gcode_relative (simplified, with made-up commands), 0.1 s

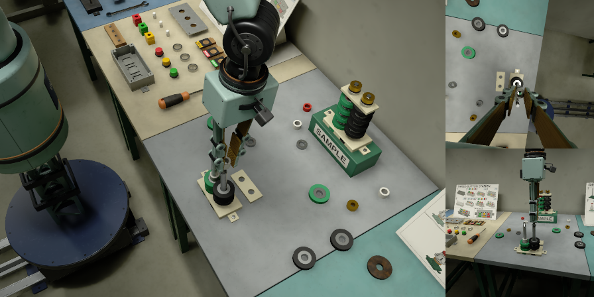R 431 -549 201, -13 0 -99, -99 0 13, 25. Camera 159 -1014 970, 29 52 -81, 87 -49 0

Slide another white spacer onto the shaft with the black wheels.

G91 G1 X0.0 Y-0.1 Z-4.0 A0.0 B0.0 C0.0 S16.4
